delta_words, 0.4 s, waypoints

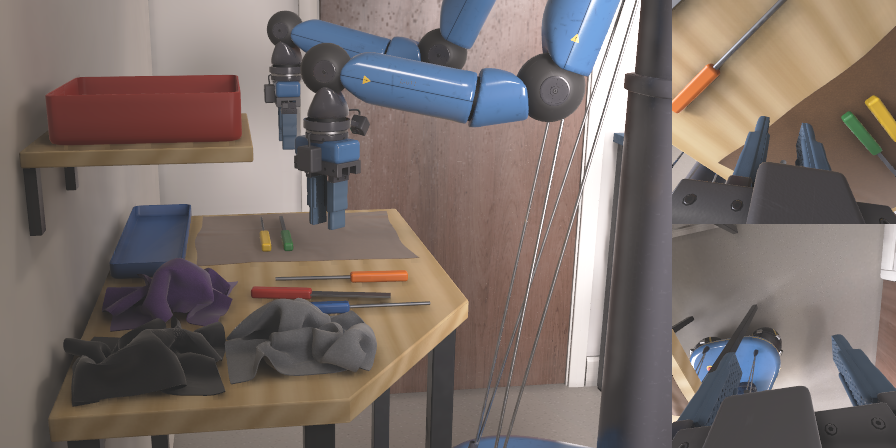R -102 296 1743, 0 100 0, -13 0 99, 94. L -14 331 1237, 0 100 0, -69 -1 72, 30. Base. Camera 402, 0 27 96, 100 0 0

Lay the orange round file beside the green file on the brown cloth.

R right 0 L right 36 near 59 cw 27 B500500500
